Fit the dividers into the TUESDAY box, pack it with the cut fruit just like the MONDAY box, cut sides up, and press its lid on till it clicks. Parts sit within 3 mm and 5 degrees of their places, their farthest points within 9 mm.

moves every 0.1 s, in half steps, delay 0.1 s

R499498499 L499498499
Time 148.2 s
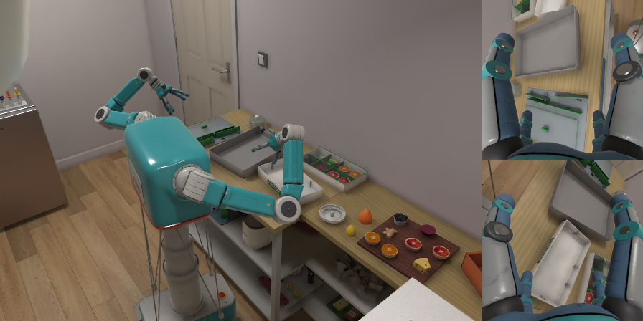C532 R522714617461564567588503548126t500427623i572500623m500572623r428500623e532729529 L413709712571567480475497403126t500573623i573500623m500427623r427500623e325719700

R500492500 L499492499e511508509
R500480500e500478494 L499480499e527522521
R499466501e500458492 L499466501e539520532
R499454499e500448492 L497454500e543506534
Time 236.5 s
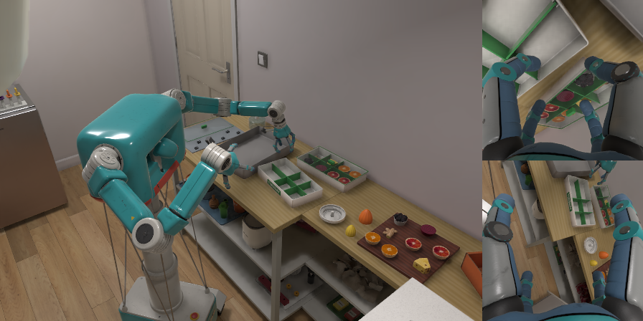C532 R486688540517564575597503475126t500427623i572500623m500572623r428500623e430698466 L546754676523597501450511586070t500542623i542500623m500458623r458500623e469711708

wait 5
L499498499
hold
hold
hold
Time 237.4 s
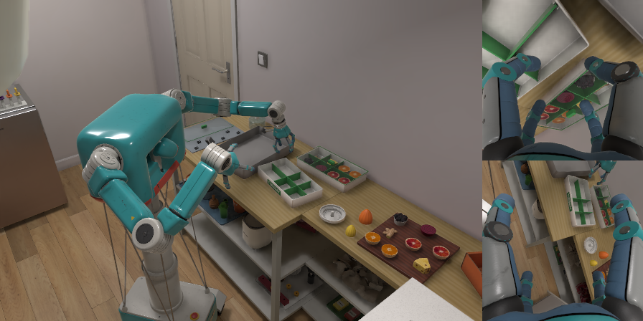C532 R486688540517564575597503475126t500427623i572500623m500572623r428500623e430698466 L546754676523597501450511586070t500542623i542500623m500458623r458500623e469711708

Lt500503501i505500501m500498501r495500501
Lt500511502i520500501m500489502r479500501
Lt500519502i533500498m500478502r460500495
Lt500527499i547500486m500474499r460500491
Lt500519499i531500489m500479498r467500486
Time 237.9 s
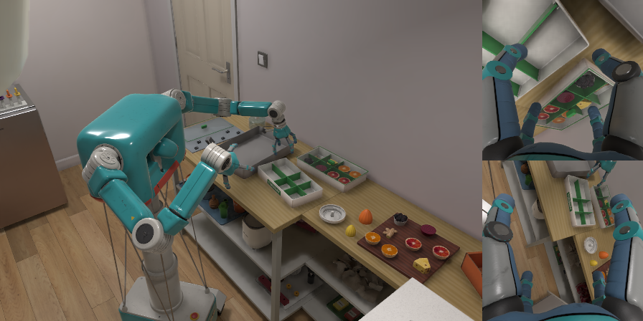C532 R486688540517564575597503475126t500427623i572500623m500572623r428500623e430698466 L546754676523597501450511586100t500556626i566500624m500443626r431500623e469711708

Lt500511498i518500490r483500490
Lt500505499i510500493r491500493
Lt500502499i507500494r495500495
hold
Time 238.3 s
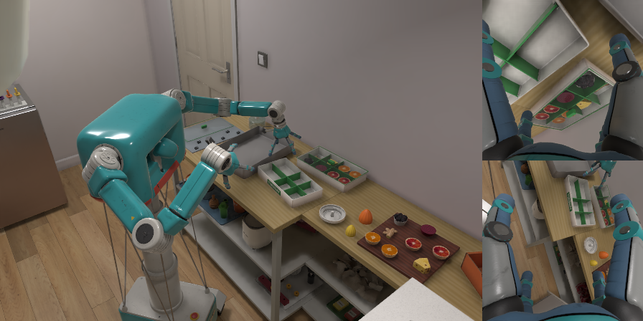C532 R486688540517564575597503475126t500427623i572500623m500572623r428500623e430698466 L546754676523597501450511586126t500573623i594500611m500427623r407500611e469711708

B501500496
B505500488
Lr499500500 B510500475
L501498499 B514499463
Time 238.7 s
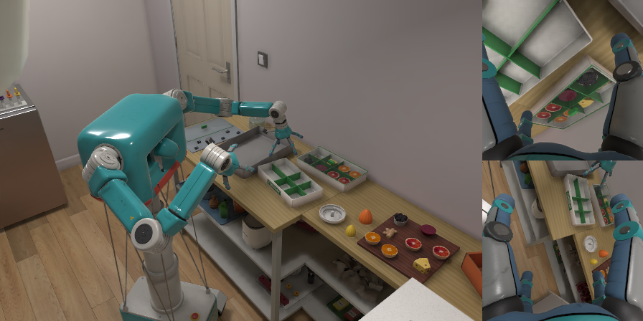C532 R486688537520564575596503472126t500427623i572500623m500572623r428500623e429698465 L551754671523597500452511587126t500573623i596500608m500427623r404500608e475711705

R500500497 L503498497 B518498453
L503498497 B521496446
R500498497 B525495442
L499498497 B527493441
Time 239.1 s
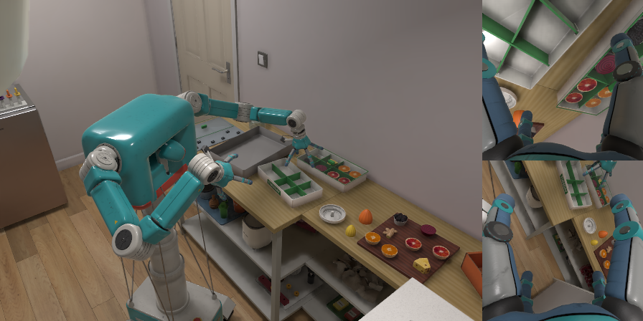C532 R483688518533564570589503455126t500427623i572500623m500572623r428500623e413699458 L572754638523597496469511595126t500573623i596500608m500427623r404500609e503711685

B530491443
B531489444
B531488443
B530486443
